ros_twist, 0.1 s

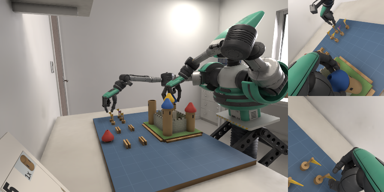R 755 -192 87, 8 4 -100, 92 38 9, 6, tips 15 32 124, 16 61 126, 6 43 74, -10 40 66, -22 39 59. L 407 -61 153, 0 0 -100, -98 20 0, 47, tips 14 -14 124, 24 -76 125, 6 -77 125, -10 -43 56, -22 -41 51. Base. Camera 753 832 347, -20 -96 -18, -98 21 -3

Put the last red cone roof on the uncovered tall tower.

right_twist: {linear: {x: -0.003, y: -0.003, z: -0.018}, angular: {x: 0.00, y: 0.00, z: 0.00}}
right_gripper: {position: 0.000}
right_thumb: {thumb_x: 0.000, thumb_y: 0.000, thumb_z: 0.000}
right_index: {index_x: 0.000, index_y: -0.021, index_z: 0.000}
right_middle: {middle_x: 0.000, middle_y: 0.000, middle_z: 0.000}
right_ring: {ring_x: 0.000, ring_y: 0.000, ring_z: 0.000}
right_little: {little_x: 0.000, little_y: 0.000, little_z: 0.000}
left_twist: {linear: {x: -0.002, y: -0.002, z: -0.024}, angular: {x: -0.07, y: -0.03, z: 0.00}}
left_gripper: {position: 0.033}
left_thumb: {thumb_x: 0.011, thumb_y: 0.015, thumb_z: 0.001}
left_index: {index_x: 0.002, index_y: -0.019, index_z: -0.001}
left_middle: {middle_x: 0.000, middle_y: -0.012, middle_z: 0.002}
left_ring: {ring_x: 0.000, ring_y: 0.010, ring_z: 0.010}
left_little: {little_x: 0.000, little_y: 0.000, little_z: 0.010}
cmd_vel: {linear: {x: 0.000, y: 0.000}, angular: {z: 0.00}}
